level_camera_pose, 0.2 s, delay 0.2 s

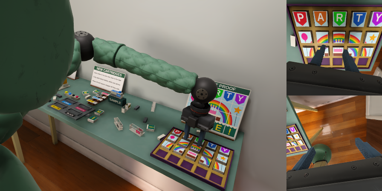R 587 217 391, 0 100 0, 85 0 -53, 110. L 225 446 582, 0 100 -1, 71 -1 -70, 47. Base. Camera 511, 3 42 91, 100 -7 0
R647554348500600500585500447110 L556611396500600499571499430047 B500500500

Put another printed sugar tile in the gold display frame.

L538608414500600500558500419047
